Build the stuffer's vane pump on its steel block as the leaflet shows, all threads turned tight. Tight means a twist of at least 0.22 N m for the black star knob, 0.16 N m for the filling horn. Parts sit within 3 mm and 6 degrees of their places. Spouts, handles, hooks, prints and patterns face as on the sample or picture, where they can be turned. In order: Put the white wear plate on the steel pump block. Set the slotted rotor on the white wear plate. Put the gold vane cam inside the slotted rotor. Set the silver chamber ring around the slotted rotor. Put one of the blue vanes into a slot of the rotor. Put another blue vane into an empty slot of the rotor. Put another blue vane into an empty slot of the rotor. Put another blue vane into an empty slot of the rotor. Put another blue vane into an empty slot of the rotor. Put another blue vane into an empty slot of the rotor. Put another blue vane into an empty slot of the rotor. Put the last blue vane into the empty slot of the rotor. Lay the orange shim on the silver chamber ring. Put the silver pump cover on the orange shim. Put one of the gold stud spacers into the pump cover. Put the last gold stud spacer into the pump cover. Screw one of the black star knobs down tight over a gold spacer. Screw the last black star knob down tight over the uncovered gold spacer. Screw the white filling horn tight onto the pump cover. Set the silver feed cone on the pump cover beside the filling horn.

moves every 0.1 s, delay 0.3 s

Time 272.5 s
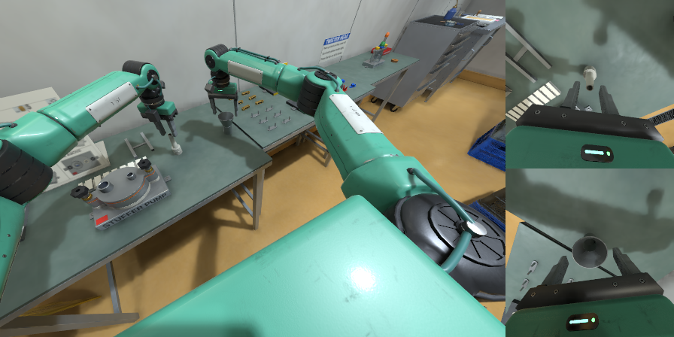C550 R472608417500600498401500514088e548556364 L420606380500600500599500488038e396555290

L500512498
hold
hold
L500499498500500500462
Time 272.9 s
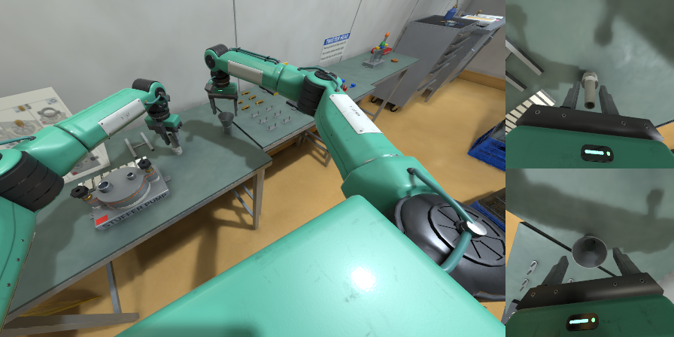C550 R472608417500600498401500514088e548556363 L420618380500600500599500488038e397561289

hold
hold
hold
hold
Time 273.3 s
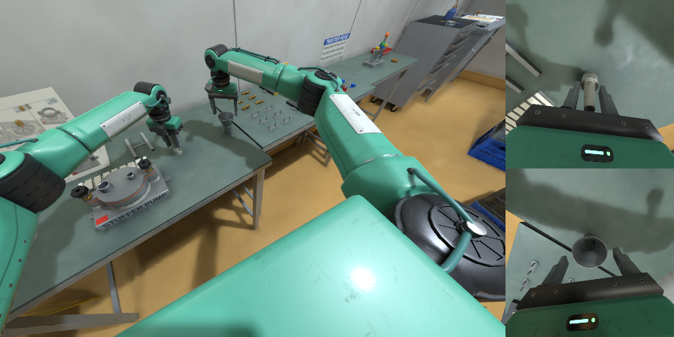C550 R472608417500600498401500514088e548556363 L420619380500600500599500488026e397562289

hold
L498491498500499500500
L494483495500497500500
L484477487500492500500
L472477478500486500500
L464477472500483500500
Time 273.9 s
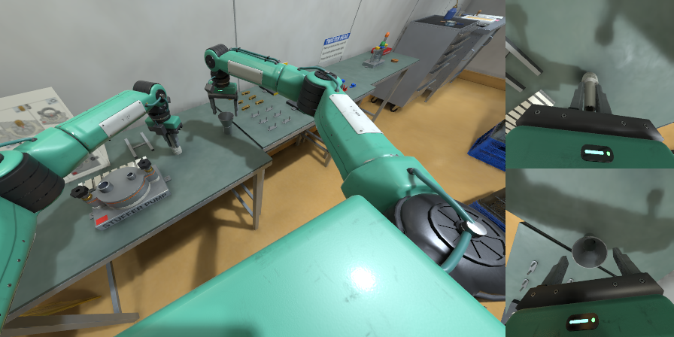C550 R472608417500600498401500514088e548556363 L420617380500600500599500489020e396561289

L464478470500482500500
L469478470500481500500
L474478469500481500500
L481479466500481500500
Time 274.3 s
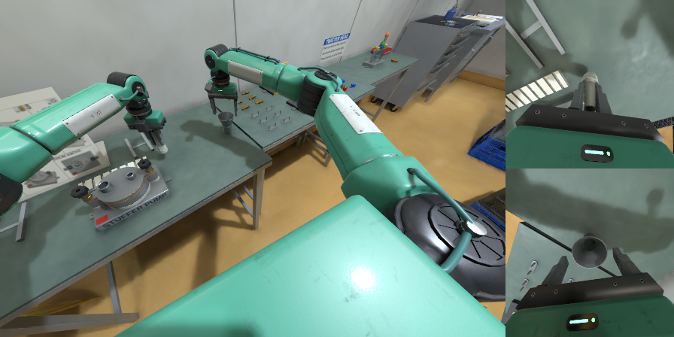C550 R472608417500600498401500514088e548556364 L408609371500600500600500508020e386557282

L488478463499482500500
L497478460499482500500
L505478458500482499500
L510479456500481499500
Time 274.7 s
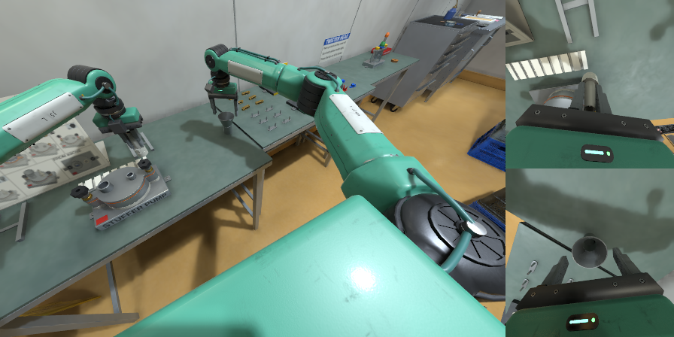C550 R472608417500600498401500514088e548556364 L399600358500600501594500535020e373553270

L512480457499482500500
L511488462499483500500
L509498470499484500500
L506508483499488499500
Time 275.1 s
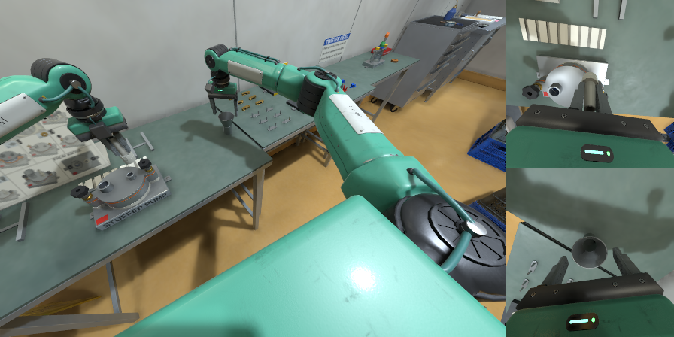C550 R472608417500600498401500514088e548556364 L401592341500600501581499559020e363550258

L503512493499493500500
L501509498500497500500
L501503499
hold
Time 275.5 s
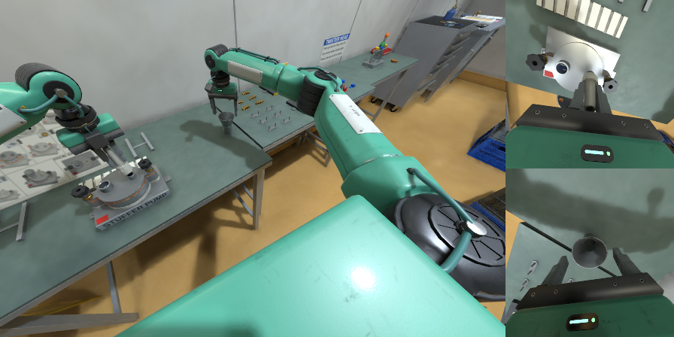C550 R472608417500600498401500514088e548556364 L404592331500600500568500573020e359550251

hold
hold
hold
L501499500
L502499500
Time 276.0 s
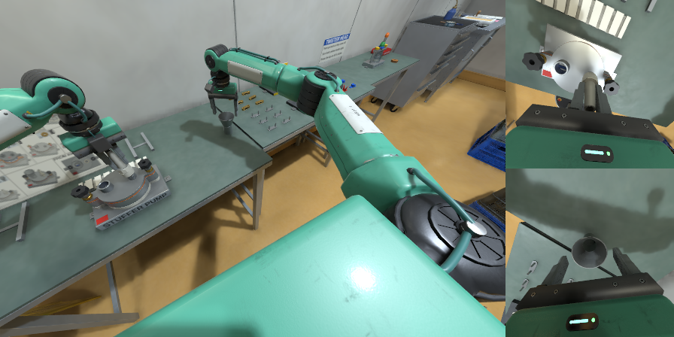C550 R472608417500600498401500514088e548556364 L404594331500600500567500574020e359551250

hold
hold
L500499499
hold
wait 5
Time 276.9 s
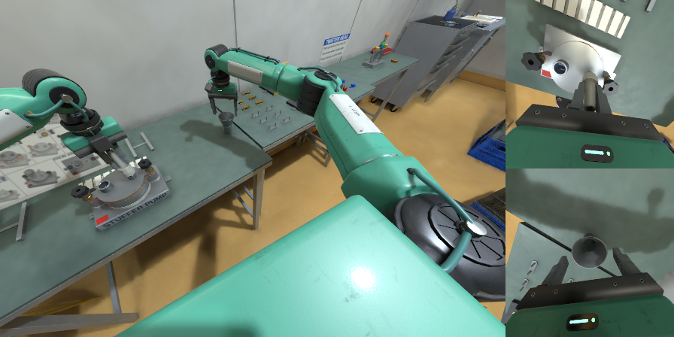C550 R472608417500600498401500514088e548556364 L404594331500600500567500574020e359551251

L500500499499500499500
hold
L500501498499500499500
L501502498
L501504499
L501505499
L500505499
